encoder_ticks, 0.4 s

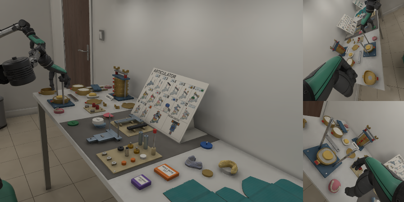R joints 119 55 -91 126 69 -78 57, 503 -121 146, 4 -10 -99, 97 25 1, 64, tips 15 7 125, 23 86 125, 6 86 125, -10 40 66, -21 39 60. L joints 132 75 -89 99 120 -83 -26, 492 298 262, -1 -1 -100, -57 82 0, 0, tips 21 -44 80, 17 -47 124, 6 -44 74, -10 -40 67, -22 -38 60. Torso joints 154. Base. Camera 118 -1457 513, 59 75 -31, 80 -60 6
3406,2672,1010,3478,2833,1163,2699,64,15,7,125,23,86,125,6,86,125,-10,40,66,-21,39,60,3546,2906,1032,3170,3409,1105,1748,0,21,-44,80,17,-47,124,6,-44,74,-10,-40,67,-22,-38,60,154,0,0,2048

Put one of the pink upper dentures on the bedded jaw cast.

3312,2718,944,3547,2686,1211,2770,64,15,8,125,23,87,125,6,86,125,-10,40,66,-21,39,60,3544,2906,1031,3172,3408,1107,1747,0,21,-44,80,17,-48,125,6,-44,74,-10,-40,66,-22,-38,60,155,0,0,2048
